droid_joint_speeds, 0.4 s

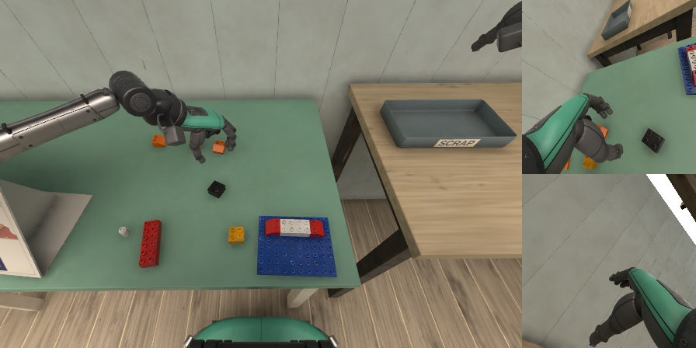R joints 24 57 5 112 21 -35 38, 636 -405 340, 81 -7 -58, 57 -5 82, 96, tips 15 -12 123, 21 106 124, 4 106 125, -13 107 122, -28 104 102. L joints 73 53 -72 105 76 -52 -5, 528 110 81, 1 -1 -100, -59 81 -1, 58, tips 15 -10 124, 24 -83 125, 6 -83 125, -10 -40 66, -22 -39 60. Torso joints 194. Base. Head 0 43. Camera 161 0 491, 59 0 -81, 0 -100 0

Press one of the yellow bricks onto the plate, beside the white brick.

[0.00, 0.00, 0.00, 0.00, 0.00, 0.00, 0.00, 0.00, 0.000, 0.000, 0.000, 0.000, 0.000, 0.000, 0.000, 0.000, 0.000, 0.000, 0.000, 0.000, 0.000, 0.000, 0.000, 0.08, -0.29, 0.17, -0.95, 0.81, -0.43, -1.55, 0.39, 0.000, 0.000, 0.000, 0.000, 0.000, 0.000, 0.000, 0.000, 0.000, 0.000, 0.000, 0.000, 0.000, 0.000, 0.000, 0.000, 0.000, 0.000, 0.000, 0.00, 0.00]
